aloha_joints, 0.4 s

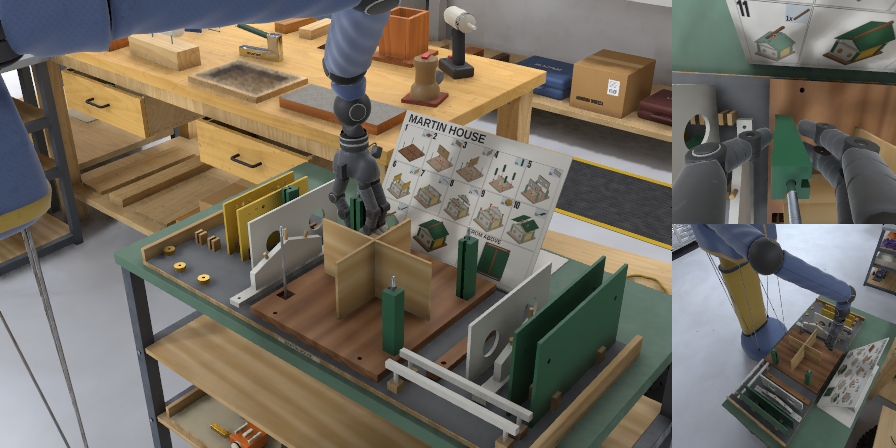R joints 90 16 -127 79 -56 5 -120, 835 -106 97, 0 -5 -100, 7 -100 5, 30, tips 0 -26 176, 15 26 178, -15 27 177. Torso joints 887. Base. Camera -245 -1243 968, 58 65 -49, 73 -68 -3
[1.566, 0.282, -2.218, 1.375, -0.978, 0.089, -2.088, 0.20, 0.000, -0.026, 0.176, 0.015, 0.026, 0.178, -0.015, 0.027, 0.177, 0.887, 0.000, 0.000, 0.000]

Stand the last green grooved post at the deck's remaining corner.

[1.566, 0.289, -2.216, 1.381, -0.971, 0.087, -2.091, 0.26, 0.000, -0.031, 0.176, 0.015, 0.030, 0.178, -0.015, 0.030, 0.177, 0.887, 0.000, 0.000, 0.000]
